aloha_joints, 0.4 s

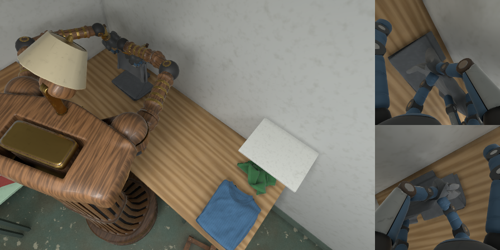R joints 4 90 -105 76 -116 76 82, 833 101 1135, 46 -13 -88, -89 2 -46, 3, tips 0 -12 174, 115 0 177, 1 10 172, -116 0 177. L joints 49 87 -101 86 -106 53 40, 888 301 1136, 46 -13 -88, 89 -2 46, 1, tips 0 9 175, 115 0 177, -2 -11 173, -116 0 177. Torso joints 521. Base. Camera -306 -572 2520, 48 12 -87, 34 -94 6
[0.851, 1.520, -1.754, 1.503, -1.843, 0.931, 0.705, 0.00, 0.000, 0.009, 0.175, 0.115, 0.000, 0.177, -0.002, -0.011, 0.173, -0.116, 0.000, 0.177, 0.070, 1.567, -1.826, 1.326, -2.029, 1.326, 1.431, 0.01, 0.000, -0.012, 0.174, 0.115, 0.000, 0.177, 0.001, 0.010, 0.172, -0.116, 0.000, 0.177, 0.521, 0.000, 0.000, 0.000]

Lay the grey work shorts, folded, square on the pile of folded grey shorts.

[0.740, 1.482, -1.725, 1.301, -1.792, 0.878, 0.544, 0.00, 0.000, -0.013, 0.159, 0.116, 0.000, 0.177, 0.000, 0.017, 0.151, -0.116, 0.000, 0.177, 0.031, 1.549, -1.838, 1.173, -2.048, 1.293, 1.388, 0.00, 0.000, 0.009, 0.160, 0.116, 0.000, 0.177, 0.000, -0.016, 0.151, -0.115, 0.000, 0.177, 0.521, 0.000, 0.000, 0.000]
